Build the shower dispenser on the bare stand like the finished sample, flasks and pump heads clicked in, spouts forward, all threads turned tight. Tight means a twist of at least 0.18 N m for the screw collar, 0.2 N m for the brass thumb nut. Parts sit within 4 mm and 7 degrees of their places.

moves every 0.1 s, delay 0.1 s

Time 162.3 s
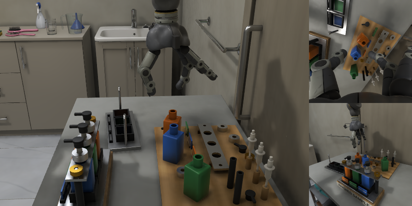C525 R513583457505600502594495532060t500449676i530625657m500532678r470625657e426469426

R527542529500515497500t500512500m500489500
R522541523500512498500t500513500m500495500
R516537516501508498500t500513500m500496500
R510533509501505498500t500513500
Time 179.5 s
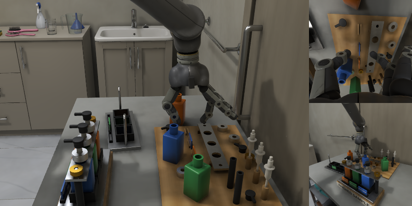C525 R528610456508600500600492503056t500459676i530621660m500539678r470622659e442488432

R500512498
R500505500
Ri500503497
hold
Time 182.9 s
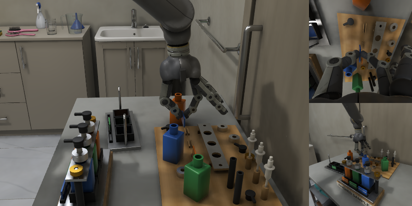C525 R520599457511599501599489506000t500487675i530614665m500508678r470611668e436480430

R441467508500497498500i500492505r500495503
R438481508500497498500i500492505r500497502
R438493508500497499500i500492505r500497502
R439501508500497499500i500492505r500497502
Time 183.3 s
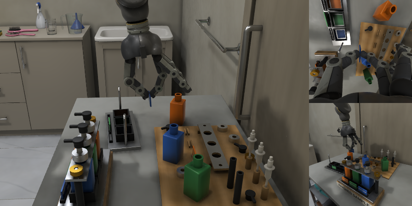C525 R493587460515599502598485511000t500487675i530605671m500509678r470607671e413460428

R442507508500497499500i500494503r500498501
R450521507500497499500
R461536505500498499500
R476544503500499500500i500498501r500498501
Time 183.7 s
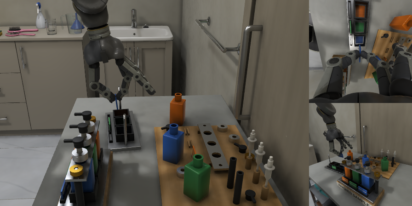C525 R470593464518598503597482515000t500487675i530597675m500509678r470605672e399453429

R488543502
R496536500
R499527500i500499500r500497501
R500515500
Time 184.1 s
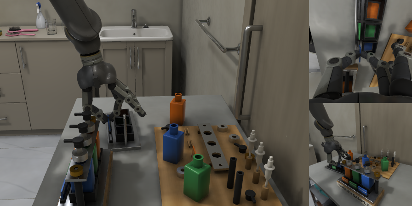C525 R465611464518598503597482515000t500487675i530596676m500509678r470603673e407458435

R500506500i500499500r500497501
Rr500496502
R500501499r500495502
hold
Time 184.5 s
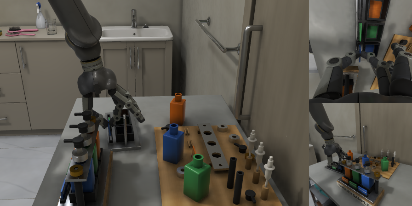C525 R465614464518598503597482515000t500487675i530595676m500509678r470599675e410460438

R500500500
hold
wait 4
R500504500
R500508500500500499500
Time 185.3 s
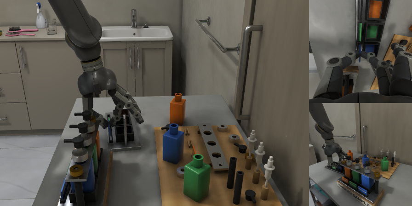C525 R465614464518598503597482515000t500487675i530595676m500509678r470595676e410460438

R500508500
R499506500
R500505500
R500504500
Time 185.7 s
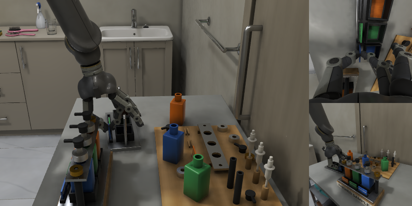C525 R465617464519598503597481515000t500487675i530595676m500509678r470595676e411462440

R500503500
hold
hold
R500500500
hold
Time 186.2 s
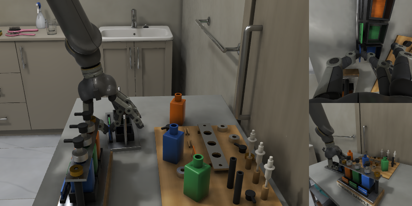C525 R465618464519598503597481515000t500487675i530595676m500509678r470595676e412462441

hold
R499500500t500507497m500489495
R498500499t500502499m500496499
R498500499t500499500m500501500
Rt500498500m500502500
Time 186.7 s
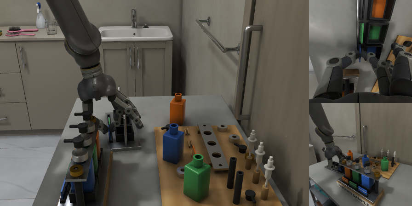C525 R465618464519598503597481515000t500486676i530595676m500509678r470595676e412462441

R502498500t500497500m500503500
R504497501t500497500m500503500
R504498501
R504499501t500499500i500514493m500503500r500513493
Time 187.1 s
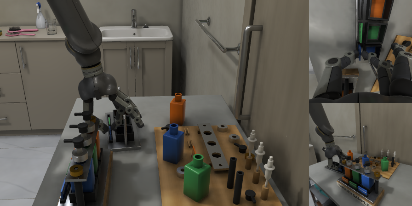C525 R466618465519598503597481515006t500483676i530595676m500512678r470595676e412462441

R503498500i500516491m500503500r500515492
R501497500i500514492m500504500r500514492
R500495500i500507495m500504501r500508495
R500492500i500510494m500501500r500510493
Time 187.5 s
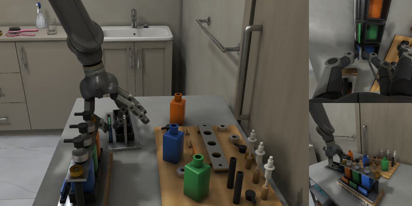C525 R466617465519598503597481516009t500482676i530609668m500515678r470609668e412462440

Ri500511492r500511492
R499498499i500510492r500510492
Ri500507494r500507494
R500500500r500505496
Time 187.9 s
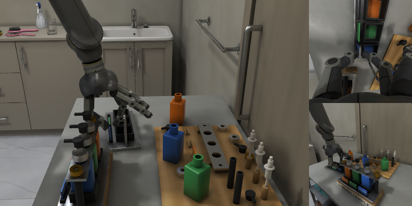C525 R466615465519598503597481515010t500482676i530621660m500515678r470621660e411461439

R501499500t500495500m500504500
R503495498500501500500t500487500m500513500
R508488495500503501500t500479500i500501499m500521500
R520474488500508503500t500474500m500526500
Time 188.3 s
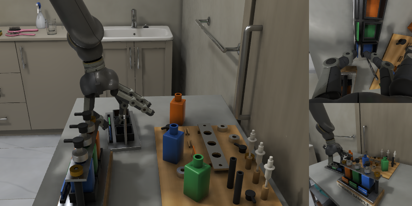C525 R467613464519598503597481514023t500476676i530624658m500522678r470625657e410461438

R533461481500513504500
R542457475500517505500
R547461472500519506500
R549472472500520506500
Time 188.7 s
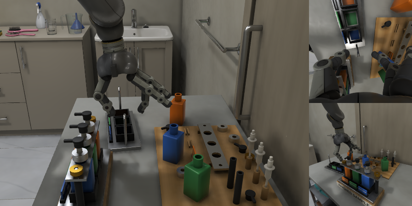C525 R482597455513599500599487493067t500454676i530625657m500544678r470625657e409458430

R550484471501520505500
R548493471501520505500
R545499472501519505500
R537503477501515503500
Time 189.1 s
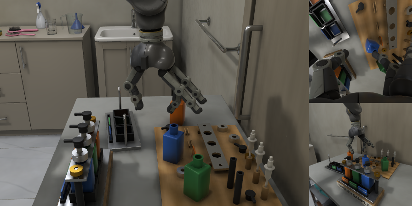C525 R503590442503600499593497463069t500453676i530625657m500545678r470625657e419464426

R528505484501511502500
R516507491501506501500
R507510496500503500500
R502508498500501499500
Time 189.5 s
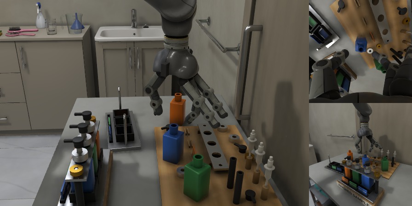C525 R514593436499600500587501450069t500453676i530625657m500545678r470625657e430473425

hold
R499500500
hold
hold
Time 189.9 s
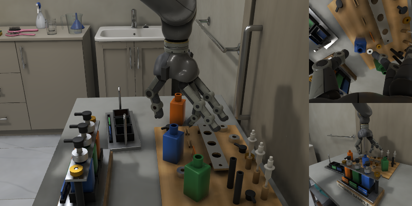C525 R514595436500600500586500450069t500453676i530625657m500545678r470625657e431473425

hold
hold
R500513500t500505500m500495500
R500525500
R500530500500501500500t500505500m500495500
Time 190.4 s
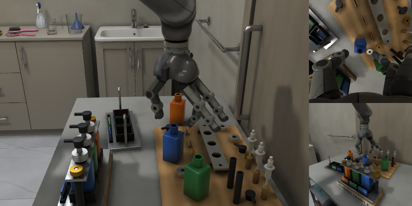C525 R514597436500600500586500450068t500453676i530625657m500544678r470625657e432474425

R500527500t500505500m500495500
R500520500t500505500m500495500
R500513500t500505500m500495500
R500506500t500505500m500495500
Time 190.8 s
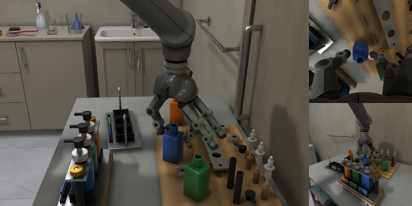C525 R514608436500600500586500449056t500459676i530625657m500538678r470625657e436479425

Rt500505500m500495500
Rt500505500m500495500
Rt500505500m500495500
Rt500501500m500495500
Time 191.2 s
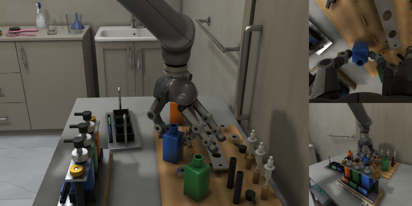C525 R514610436500600500586500449044t500465676i530625657m500532678r470625657e437480426

Rt500515496i500497503m500478493r500497503
Rt500530489i500493506m500456480r500493506
R500499500t500542480i500493506m500443465r500493506
R499494500i500492506r500492506
R497486502500498500500t500541481i500492506m500442465r500492506
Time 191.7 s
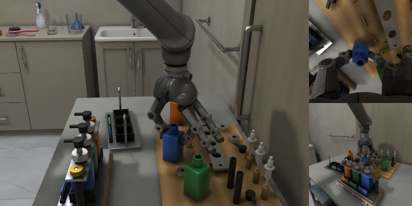C525 R514610436500600500586500449039t500468675i530619662m500530677r470619662e437480426

R490471508500494500500i500492506r500492506
R481457515500490500500i500492505r500492505
R468450525500483500500i500492505r500492505
R458451533500478500500i500492505r500492505
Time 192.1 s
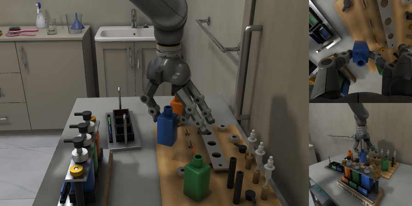C525 R508595441501600500591500460038t500468675i530609669m500530677r470609669e429472426

R454461536499475501500i500492505r500492505
R453472536499475501500i500492504
R457485534500477501500
R461496530500479501500
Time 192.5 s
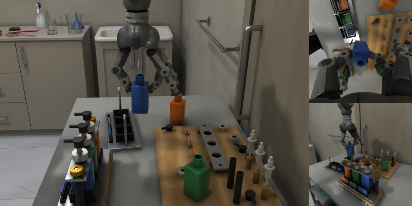C525 R488580456501600500600499495038t500468675i530599674m500530677r470601674e411459427

R472508522500485501500i500496502
R483518514500491501500
R492529506500495501500
R497536502
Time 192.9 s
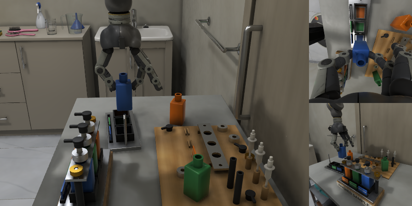C525 R478585465501600500599499516038t500468675i530595676m500530677r470600675e406456428

R500533500
R501525499
R500514499
R499506500
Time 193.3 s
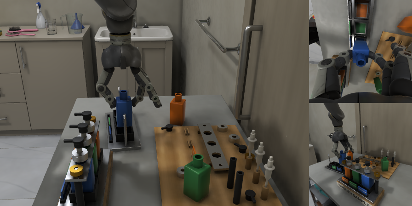C525 R478598465500600500599500516038t500468675i530594677m500530677r470600675e413461431

R499502500
hold
hold
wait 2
R499505500500500499500
